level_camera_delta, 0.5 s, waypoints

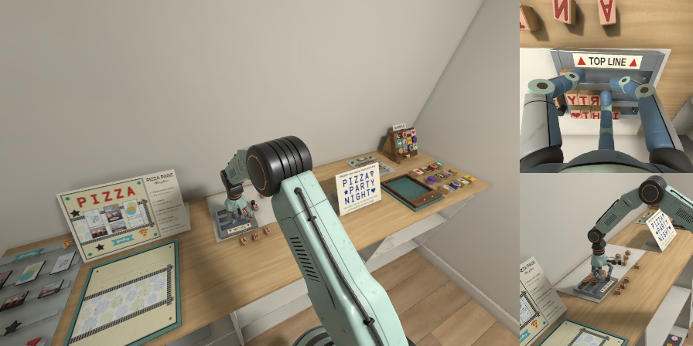R -105 669 508, 0 100 0, -99 0 12, 31, tips 0 -43 147, 12 7 147, -12 7 147. Base. Camera 736, 0 62 79, 100 0 0

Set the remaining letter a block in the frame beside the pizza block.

R520500448500384500501t500500500i500500500m500500500
